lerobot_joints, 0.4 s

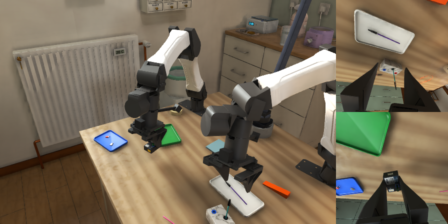R joints 21 28 82 62 92 11, 422 -157 64, 16 2 -99, -17 99 0, 34. L joints 27 16 92 61 105 27, 383 162 91, 27 14 -95, -4 99 14, 67. Camera 856 426 617, -56 -66 -51, -76 65 0
{"right_j1.pos": 21.2, "right_j2.pos": 27.9, "right_j3.pos": 81.8, "right_j4.pos": 61.5, "right_j5.pos": 92.0, "right_j6.pos": 11.3, "right_grip.pos": 46, "left_j1.pos": 27.0, "left_j2.pos": 16.2, "left_j3.pos": 92.4, "left_j4.pos": 61.0, "left_j5.pos": 104.6, "left_j6.pos": 26.9, "left_grip.pos": 89}

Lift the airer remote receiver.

{"right_j1.pos": 26.4, "right_j2.pos": 27.3, "right_j3.pos": 89.1, "right_j4.pos": 55.0, "right_j5.pos": 94.8, "right_j6.pos": 26.5, "right_grip.pos": 32, "left_j1.pos": 41.9, "left_j2.pos": 14.7, "left_j3.pos": 98.7, "left_j4.pos": 46.5, "left_j5.pos": 113.6, "left_j6.pos": 39.4, "left_grip.pos": 84}
